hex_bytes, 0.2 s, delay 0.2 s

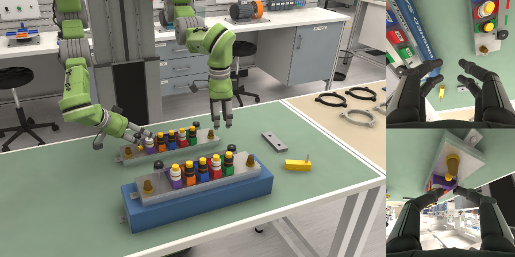R -190 581 920, 47 68 57, -77 0 63, 23, tips 18 -20 147, 18 19 146, -18 70 146, -18 -70 146. L 87 515 891, 7 100 0, -8 0 100, 29, tips 19 22 147, 18 -23 146, -18 -22 146, -18 23 147. Base. Camera 680, 0 52 85, 100 0 0

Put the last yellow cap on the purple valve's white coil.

8248008297E67FD7F0D0D80080080080080080080083D7DC8007C37DC800800800800800800C52800800800800800800800800800800800800800800800
